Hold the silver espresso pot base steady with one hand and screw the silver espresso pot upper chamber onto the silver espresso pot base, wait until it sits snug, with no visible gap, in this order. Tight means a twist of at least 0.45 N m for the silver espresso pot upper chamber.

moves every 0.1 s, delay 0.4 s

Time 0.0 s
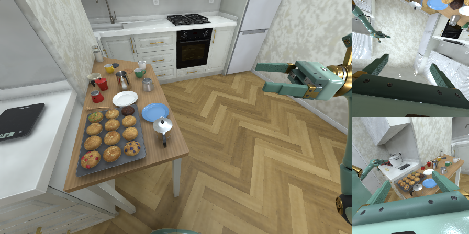C546 R554542327405507529530508595110e609590261 L409547290576507564436504576110e383572189

hold
L501502501498500498500
L503506504495500495500
L508513510490501489500
L514520516484503483500
L522527523478506479500
L531531528473510477500
L539532530471513479500
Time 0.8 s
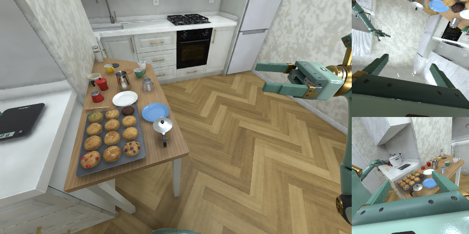C546 R554542327405507529530508595110e609590261 L411549291577507564436512576110e382572190

L544530529470516483500e470482557
L540523523475515488500e474478556
L528514514483510495500
L520509509488507499500
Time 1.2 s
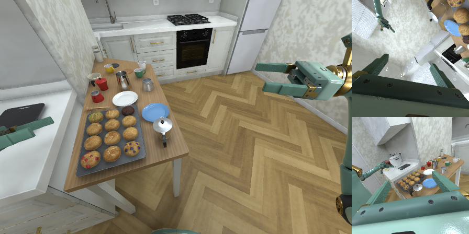C546 R554542327405507529530508595110e609590261 L422562302585501552456556570110e376571198

L518507507490507499500
L519507508490507499500e492475535
L519508509490507499500e494474536
L516507507491506501500e499487530
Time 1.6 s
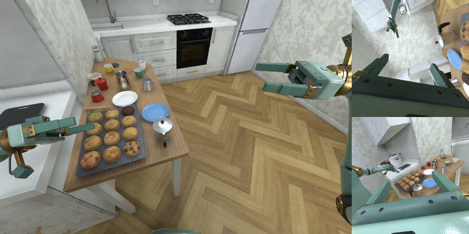C546 R554541327405507529530508595110e609590260 L437570310594502535478581554110e366563220

L514505505493506502500e503504521
L515505505493506502500e506518517
R500499499 L515504505493505503500e508522515
L515505505493505503500e508521514
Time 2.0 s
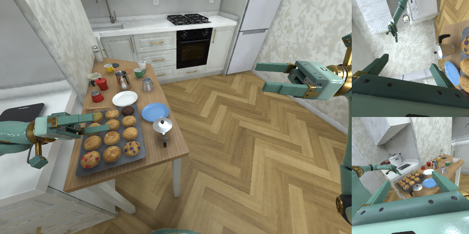C546 R554542327405507529530508595110e609590260 L445574314597505524485589543110e363554235

L515504505493506503500e510520518
L515504505493506503500e511519518
L520507506490507505500e515521524
L534512509484511512500e523520543
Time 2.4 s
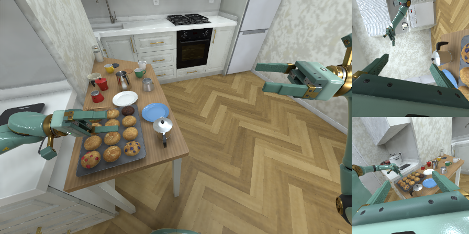C546 R554542327405507529530508595110e609590260 L451576316598510515485593534110e365560243

L544516512480514519500e531512560
L544518513480512525500e535499564
L538518512483508529500e536489559
L531517511487504532500e536482553
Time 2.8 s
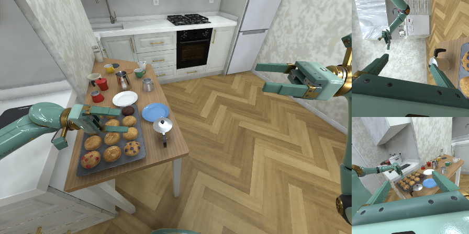C546 R554542327405507529530508595110e609590261 L460580319598518502482596522110e370569252

L525517512491500533500
L519517514495496534500
L514516516498493533500
L510514518500490532500
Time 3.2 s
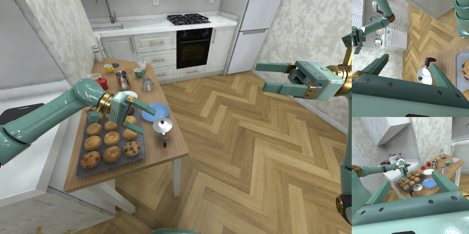C546 R554542327405507529530508595110e609590260 L477588324584549477449586499110e385570278

L506512519503488532500
L502509521506486531500
L499507521509485528500
L498505519510486523500
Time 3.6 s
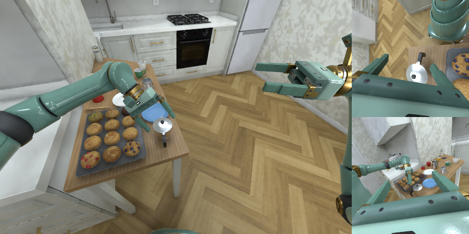C546 R554542326405507529530508595110e609590260 L485595331552582476415551488110e400560296

L497505516509488517500
L498507510506492511500
L499510505504496507500
L499514502502498503500
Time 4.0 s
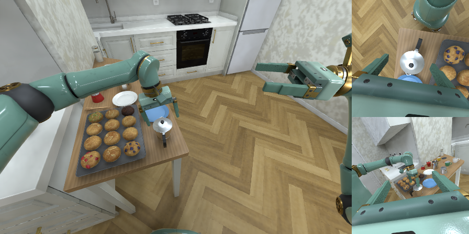C546 R554542326405507529530508595110e609590260 L486599340515598491405512471110e415548305

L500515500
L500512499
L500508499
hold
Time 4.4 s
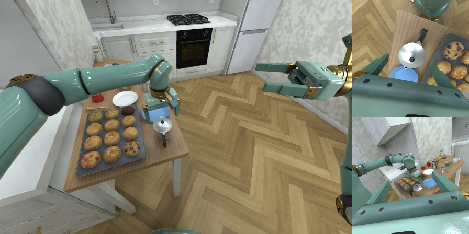C546 R554542326405507529530508595110e609590260 L485603344500600500408500461110e423544308

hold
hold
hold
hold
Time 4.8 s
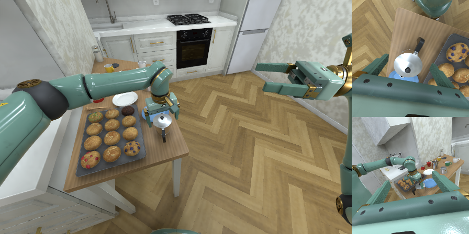C546 R554542326405507529530508595110e609590260 L485608344500600500408500461110e423547307

hold
L500499499
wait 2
L499501504
L497504509
L495510515
L494514518
L496516513
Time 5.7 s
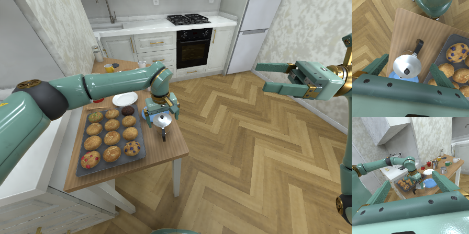C546 R554542326405507529530508595110e609590260 L485607345500600500408500461110e423547307

L499516505
L500512501
L500507500
L500503500
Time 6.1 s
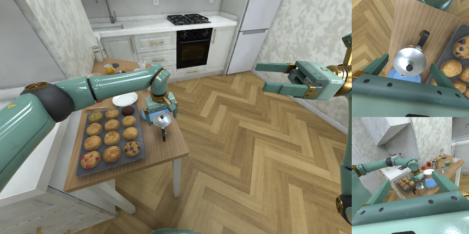C546 R554542326405507529530508595110e609590260 L483612351500600500408500461110e425549308

hold
L500500499
hold
L500499500500500500460
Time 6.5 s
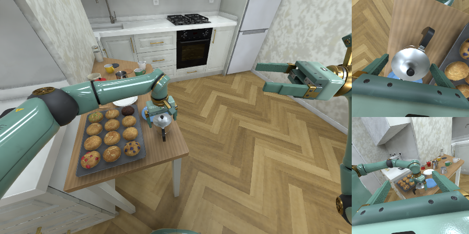C546 R554542326405507529530508595110e609590260 L483617352500600500408500461110e427552307

L500499500500500500460
L500499499500500500460
L500500499500500500490
L500499499500500500490
